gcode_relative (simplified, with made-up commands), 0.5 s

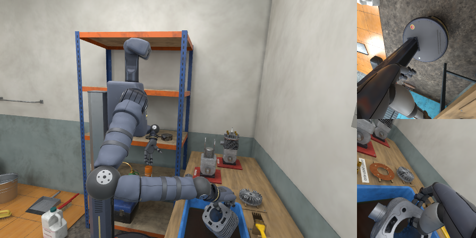R 451 -374 114, 28 13 -95, 87 38 31, 25, tips 15 28 123, 24 68 124, 6 69 124, -10 43 56, -22 42 51. L 200 149 119, 26 -88 -41, 57 -20 80, 96, tips 15 12 123, 21 -106 124, 4 -106 125, -13 -107 122, -28 -104 102. Base. Camera 116 -969 602, 20 96 -18, 98 -19 5

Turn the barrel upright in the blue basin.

T1 G91 G1 X-22.9 Y-10.5 Z0.5 A-7.0 B15.9 C-1.2 S9.6
T1 M100 (thumb) 1.0 2.5 -2.5
T1 M100 (index) 0.0 1.9 1.1
T1 M100 (middle) 0.4 3.0 2.3
